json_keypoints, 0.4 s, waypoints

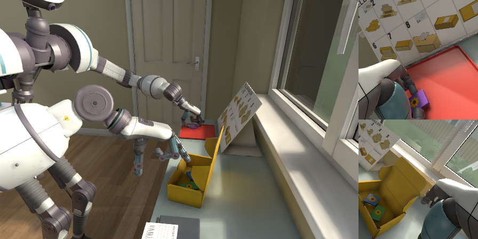R 682 -203 996, 18 9 -98, 88 43 20, 85, tips 22 -14 152, 22 129 153, 9 54 93. L 632 468 805, 2 1 -100, -92 -40 -2, 16, tips 24 -32 133, 26 -82 135, 9 -54 84. Base. Camera 858 -682 1346, -24 89 -39, 96 27 1
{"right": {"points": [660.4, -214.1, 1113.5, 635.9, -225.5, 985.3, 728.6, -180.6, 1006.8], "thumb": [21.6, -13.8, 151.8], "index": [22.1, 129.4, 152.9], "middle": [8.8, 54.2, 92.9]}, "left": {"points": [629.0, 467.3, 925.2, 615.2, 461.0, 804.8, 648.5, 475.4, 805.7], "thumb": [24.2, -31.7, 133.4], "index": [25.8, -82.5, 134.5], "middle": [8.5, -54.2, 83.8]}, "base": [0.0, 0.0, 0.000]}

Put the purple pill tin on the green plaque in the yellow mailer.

{"right": {"points": [660.2, -214.1, 1114.0, 635.8, -225.5, 985.8, 728.4, -180.6, 1007.2], "thumb": [21.3, -13.2, 151.8], "middle": [8.8, 55.1, 92.8]}, "left": {"points": [629.0, 467.6, 954.6, 621.9, 464.3, 834.3, 642.0, 473.0, 834.9], "thumb": [25.3, -44.1, 128.7], "index": [28.1, -69.3, 129.2], "middle": [8.5, -54.2, 79.2]}, "base": [-0.2, 0.1, 0.000]}
